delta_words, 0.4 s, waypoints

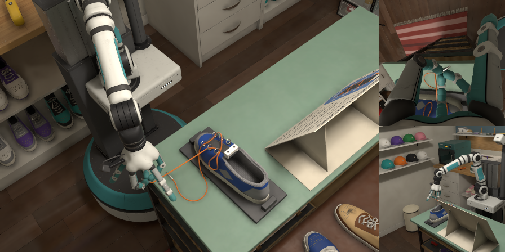R -207 1039 551, 8 97 -23, 42 18 89, 4, tips 0 -10 132, 102 -33 139, 7 8 133, -6 8 133, -101 -33 139. Base. Camera 1114, -7 81 58, 100 8 0

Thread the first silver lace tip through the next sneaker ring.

R left 54 up 21 near 57 tipnear 6 ccw 1 tipleft 2 close 4t500502499i500500500m497497497r502498498l499499500 B500500500
